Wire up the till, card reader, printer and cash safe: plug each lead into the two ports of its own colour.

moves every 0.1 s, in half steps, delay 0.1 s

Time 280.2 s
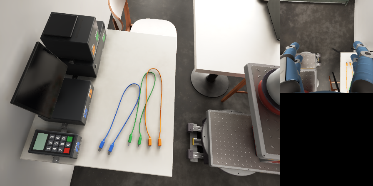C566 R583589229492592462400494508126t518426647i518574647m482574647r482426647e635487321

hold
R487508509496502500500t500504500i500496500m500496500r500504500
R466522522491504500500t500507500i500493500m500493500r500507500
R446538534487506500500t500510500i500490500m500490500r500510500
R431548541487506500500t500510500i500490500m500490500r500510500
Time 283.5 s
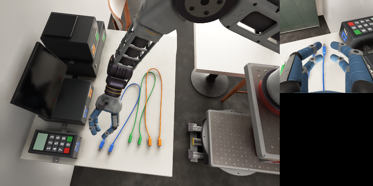C566 R472674289472556422406501534020t518482647i518518646m482518646r482482646e533554331

hold
R500500500
hold
R501508488
R502520472
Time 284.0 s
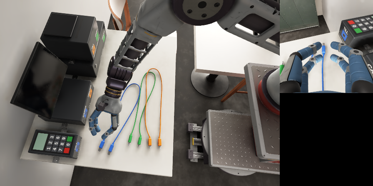C566 R472674288471556422406500535020t518482647i518518646m482518646r482482646e533556331

R503530465
R503536470503500501500
R502534481
R502526490
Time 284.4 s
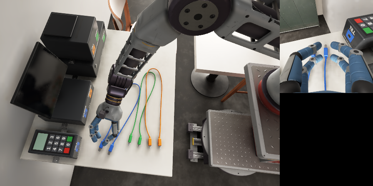C566 R472680283471557423406500535020t518482647i518518646m482518646r482482646e531560327

R501516497
hold
hold
R501502502t500502500i500498500m500499500r500501500
R500500504500498500500t500505500i500495500m500496500r500504500
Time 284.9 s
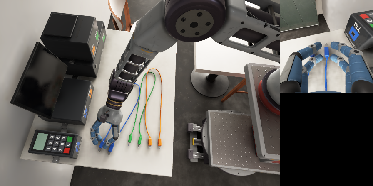C566 R472683281471557423406499535020t518482647i518518646m482518646r482482646e530562326

Rt500505500
Rt500505500i500495500m500496500r500504500
R500498500t500505500i500495500m500496500r500504500
Rt500505500i500495500m500496500r500504500
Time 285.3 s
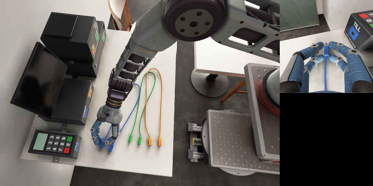C566 R472683282472557423406499534009t518488647i518513646m482514646r482486646e530563327

R500500500t500505500i500495500m500496500r500504500
Rt500505500i500495500m500496500r500504500
Rt500504500i500495500m500496500r500504500
Rt500503498i500495498m500495498r500505498
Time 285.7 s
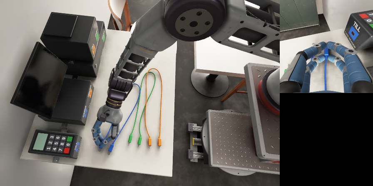C566 R472683282472557423406499534000t518494647i518508647m482510647r482489647e530562327

Rt500515491i500477487m500477488r500523488
Rt500521488i500471482m500471483r500529483
R500494500t500532478i500457465m500456466r500544466
R500486500t500536472i500452455m500451456r500549456
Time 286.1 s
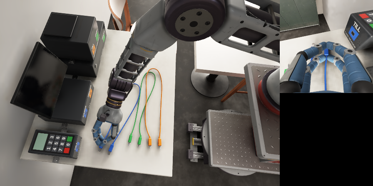C566 R472683282472557423406499534000t518496645i518506646m482508646r482492646e530562327

R500478500
R500470500t500535472
R500462500
R500462500
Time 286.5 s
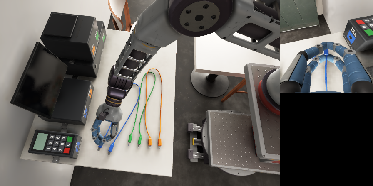C566 R472678282472557423406499534000t518497645i518506646m482508646r482492646e531559327

R500476500
R500492500
hold
hold
hold
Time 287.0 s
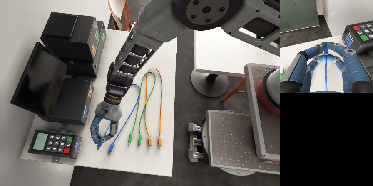C566 R472674282472557423406499534000t518497645i518506646m482508646r482492646e533554326

hold
Rt500520487i500465475
Rt500485501i500506501
Rt500480502i500507501
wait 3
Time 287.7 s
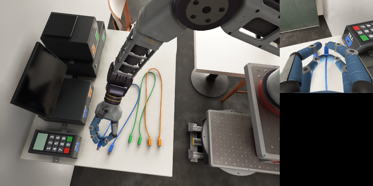C566 R472674282472557423406499534015t518480647i518510646m482508646r482492646e533554326

hold
hold
hold
hold
R500516500
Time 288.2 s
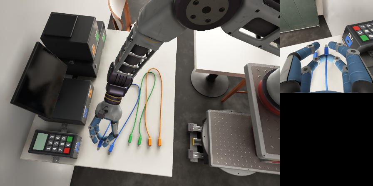C566 R472674282472557423406499534019t518477647i518513647m482508646r482492646e533554326

R500530500
R500536500
R502532499
R500526500
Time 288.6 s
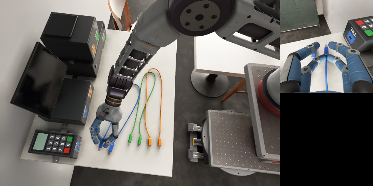C566 R472679282472557423406499534019t518477647i518513647m482508646r482492646e531559327

R500518500
R500508500
hold
hold
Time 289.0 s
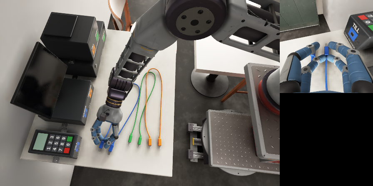C566 R472682282472557423406499534019t518477647i518513647m482508646r482492646e530562327

Rt500505500i500505500m500465476r500534476
Ri500506500m500508500r500491500
Rm500515501r500484501
Rm500517501r500483501
Rm500511501r500490501
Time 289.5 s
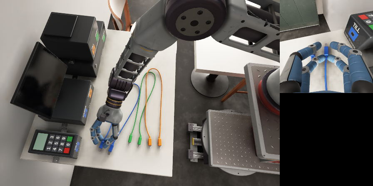C566 R472682282472557423406499534020t518482647i518517647m482512645r482487645e530562327

Rm500501500r500500501
Rm500496500r500504500
Rr500504500
hold
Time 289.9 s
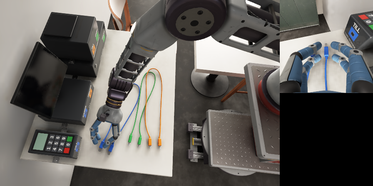C566 R472682282472557423406499534020t518482647i518518647m482521647r482479647e530562327

hold
R501498502m500499500r500501500
R503484510
R507468519
R508462521
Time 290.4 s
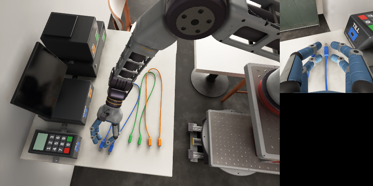C566 R473681283472557423406499534021t518482647i518518647m482518647r482481647e531561327

R506470517
R503484510
hold
hold
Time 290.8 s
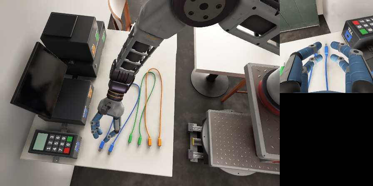C566 R474675286472557423406499534021t518482647i518518647m482518647r482482647e533555329

R495510487
R491520478499498498500
R491528478
R496528487500498500500
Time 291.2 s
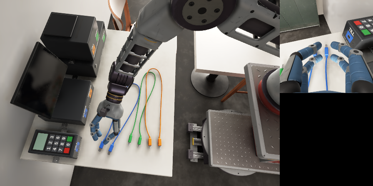C566 R473677284472557423406500533021t518482647i518518647m482518647r482482647e532557328

R498526492
R499518498
R500510500
hold
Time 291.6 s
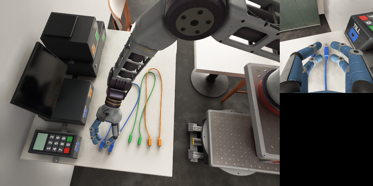C566 R472682282473557422405500533021t518482647i518518647m482518647r482482647e530562327

hold
hold
Rt500505500i500496500m500497500r500504500
R500502500t500506500i500495500m500495500r500505500
Rt500506500i500495500m500495500r500505500
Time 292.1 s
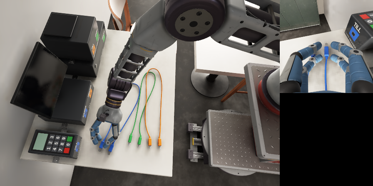C566 R472683282473557422405500533019t518483647i518518647m482518647r482482647e530563327

Rt500506500i500494500m500495500r500505500
Rt500506500i500494500m500495500r500505500
Rt500506500i500494500m500495500r500505500
Rt500505500i500494500m500495500r500505500
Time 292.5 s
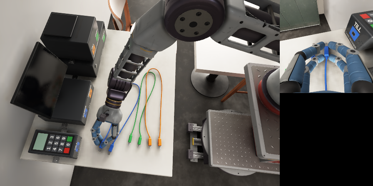C566 R472683282473557422405500533004t518491647i518511647m482512647r482488647e530563327

Rt500501499i500497499m500499499r500501499
Rt500510495i500486493m500485493r500515493
Rt500515491i500479488m500478488r500522488
Rt500527483i500464475m500463475r500537475
